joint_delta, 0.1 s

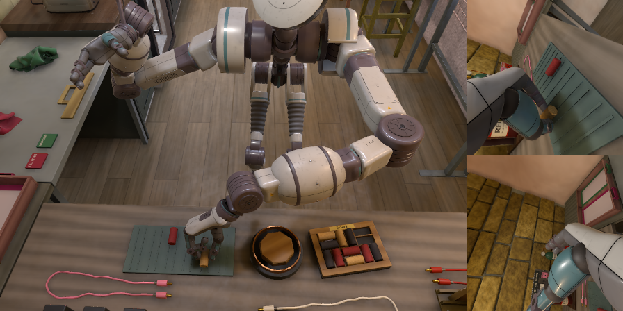R joints 40 63 54 143 53 -83 144, 526 -486 455, 92 37 15, 40 -86 -32, 119, tips 21 -14 152, 30 130 154, 6 130 155. L joints 127 15 -92 85 76 -45 -20, 847 -209 45, 47 2 -88, -6 100 -1, 6, tips 21 -39 153, 24 -77 155, 9 -54 86. Torso joints 286. Base. Camera 1211 -49 981, -61 -9 -78, -10 99 -4

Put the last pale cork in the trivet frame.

R500500501500501499500500 L520511509520487474545494t501491498i501509497m500500496 B500500500
